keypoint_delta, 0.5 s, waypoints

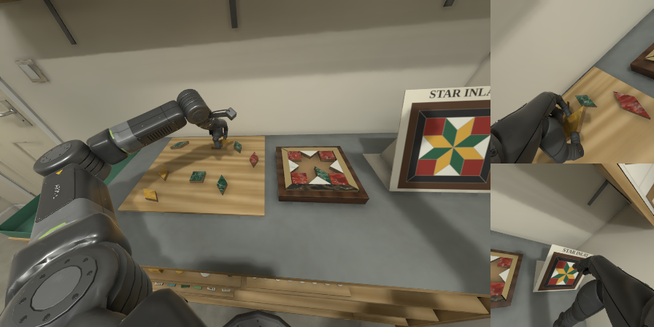R 409 63 279, 0 100 -1, 58 1 81, 96, tips 15 -12 123, 21 106 124, 4 106 125, -13 107 122, -28 104 102. L -119 366 540, 0 100 0, -23 0 -97, 18, tips 17 -23 107, 17 -68 108, 6 -45 63, -10 -42 56, -22 -41 51. Base. Head 36 35. Camera 1291, -5 66 75, 100 8 0

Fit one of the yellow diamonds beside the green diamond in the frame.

R500500500t500500500 L690476438526500524496499494t500490496i502512495m500500500r500500500l500500500 B500500500
